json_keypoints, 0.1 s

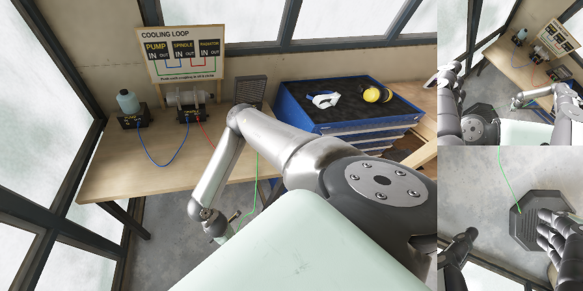R 258 -178 792, 2 -19 -98, -100 -10 0, 85, tips 0 -56 146, 23 47 147, 0 46 147, -23 47 147. L 187 230 1621, 77 -18 -62, 8 -92 38, 126, tips 0 76 145, 23 -74 147, 0 -74 147, -23 -74 147. Base. Head -36 49. Camera 116 -44 1569, 53 -39 -75, -59 -81 0
{"right": {"points": [256.2, -154.9, 909.6, 310.2, -172.4, 791.6, 205.8, -182.6, 792.0], "thumb": [0.0, -56.2, 145.7], "index": [23.0, 46.9, 146.7], "middle": [0.0, 46.3, 146.9], "ring": [-23.0, 47.5, 146.8]}, "left": {"points": [94.9, 251.9, 1694.6, 192.7, 162.4, 1648.2, 180.9, 297.3, 1593.2], "thumb": [0.0, 75.7, 144.9], "index": [23.0, -74.1, 146.5], "middle": [0.0, -74.1, 146.5], "ring": [-23.0, -74.1, 146.5]}, "base": [0.0, 0.0, 0.000], "head": [-0.628, 0.849]}

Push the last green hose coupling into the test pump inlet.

{"right": {"points": [246.4, -169.1, 848.1, 292.9, -177.9, 729.6, 207.5, -193.1, 728.9], "thumb": [0.0, -47.2, 144.7], "index": [23.0, 34.9, 146.7], "middle": [0.0, 35.3, 146.9], "ring": [-23.0, 36.5, 146.8]}, "left": {"points": [94.2, 250.3, 1694.8, 192.1, 160.9, 1648.4, 180.3, 295.8, 1593.6]}}
